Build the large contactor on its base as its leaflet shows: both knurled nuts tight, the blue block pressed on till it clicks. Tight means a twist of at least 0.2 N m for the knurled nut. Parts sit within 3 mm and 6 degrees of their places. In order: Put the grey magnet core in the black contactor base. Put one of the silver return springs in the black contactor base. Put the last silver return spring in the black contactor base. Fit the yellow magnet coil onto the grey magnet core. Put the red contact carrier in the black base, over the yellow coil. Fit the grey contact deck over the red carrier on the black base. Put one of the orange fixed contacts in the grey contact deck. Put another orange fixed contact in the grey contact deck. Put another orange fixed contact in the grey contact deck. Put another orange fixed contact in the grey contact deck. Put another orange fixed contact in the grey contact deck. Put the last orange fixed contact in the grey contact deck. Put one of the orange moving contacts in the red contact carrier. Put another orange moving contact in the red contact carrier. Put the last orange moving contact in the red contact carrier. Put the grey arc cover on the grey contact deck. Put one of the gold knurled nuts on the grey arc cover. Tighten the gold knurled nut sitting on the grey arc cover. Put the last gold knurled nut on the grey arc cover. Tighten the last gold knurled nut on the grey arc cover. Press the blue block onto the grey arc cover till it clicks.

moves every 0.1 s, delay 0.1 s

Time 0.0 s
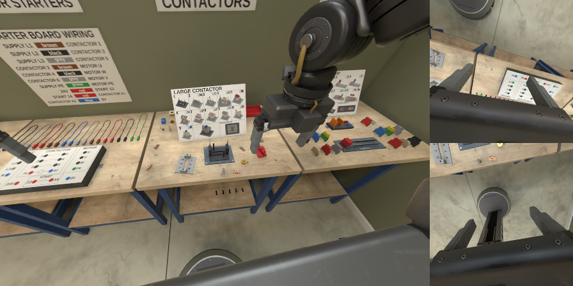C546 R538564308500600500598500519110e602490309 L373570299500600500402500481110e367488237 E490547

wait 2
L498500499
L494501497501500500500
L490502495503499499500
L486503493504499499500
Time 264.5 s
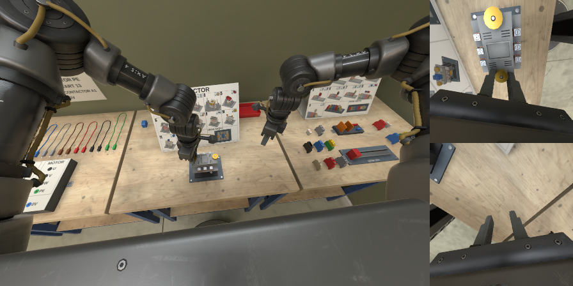C555 R554625343500600500548500588034e607529329 L477633324500600500459500409024e433520319 E493555

L500499500500557500500
L500499500500557500500
L500499500500556500500
L500499500500544500500
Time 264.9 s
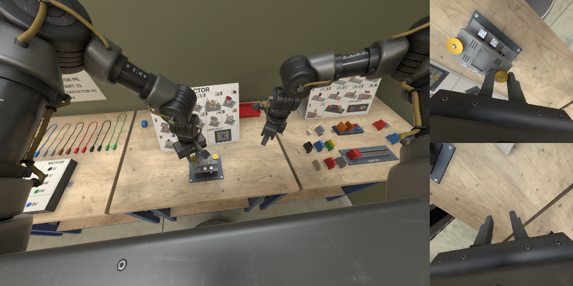C555 R554625343500600500548500588034e607529329 L477633324500600500406500466024e435518319 E493555

L500499500500524500500
hold
hold
hold
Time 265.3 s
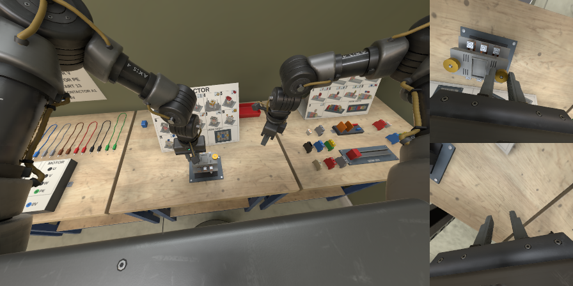C555 R554625343500600500548500588034e607529329 L477633324500600500401500486024e436517318 E493555

hold
hold
L500498500
hold
hold
L500498500500500500510
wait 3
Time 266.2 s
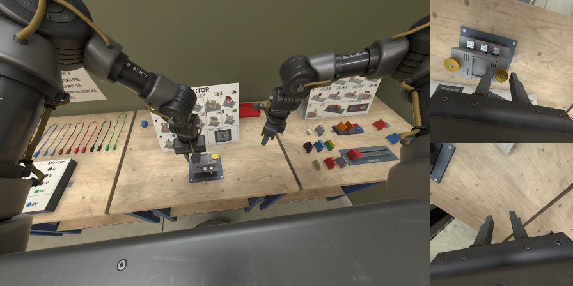C555 R554625343500600500548500588034e607529329 L478633324500600500401500486034e436517318 E493555

L500500500500488500500
L500500500500466500500
L499500500500450500500
L499500499500444500500
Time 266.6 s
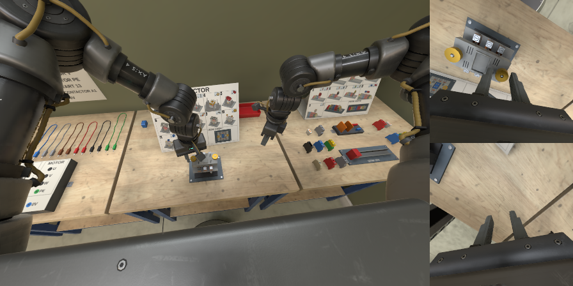C555 R554625343500600500548500588034e607529329 L478633324500600500410500457034e435518319 E493555

L499500500500444500500e493507502
L500500499500444500500
L501500500500445500500
L500500500500444500500
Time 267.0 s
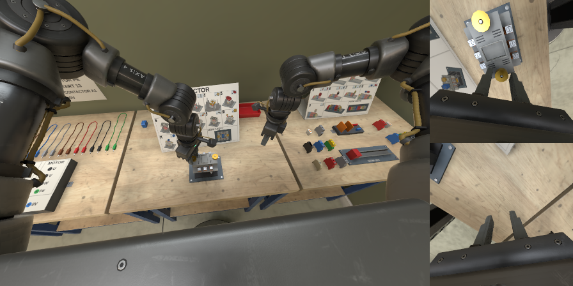C555 R554625343500600500548500588034e607529329 L477633324500600500478500403034e431523320 E493555

L500500500500443500500e493509502
L500500500501443500500
L500500499501444500500
L499500499500444500500e496507501
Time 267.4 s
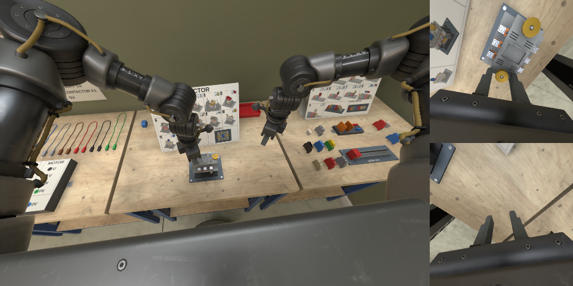C555 R554625343500600500548500588034e607529329 L477633324500600500555500417034e428527321 E493555

L500500500500444500500
L500500500500444500500
L500500499500444500500
L500500500500443500500
